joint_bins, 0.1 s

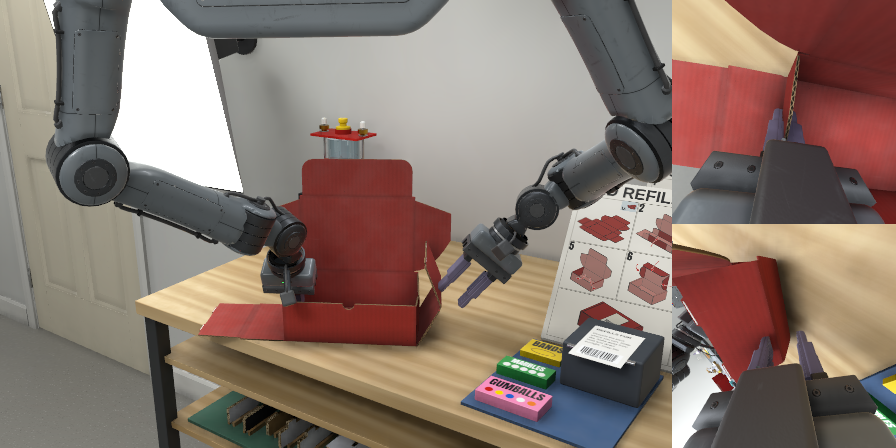R joints 0 33 -19 78 -66 -13 80, 337 -196 86, 3 64 -77, -3 -77 -64, 36. L joints 3 18 -54 79 11 -50 45, 389 100 20, 42 -2 -91, -4 -100 0, 7. Torso joints 684. Base. Camera -852 -106 588, 95 9 -30, 9 -100 -2

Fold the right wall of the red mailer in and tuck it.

129 125 126 130 129 125 130 157 128 128 128 128 128 128 128 12 128 128 128 128
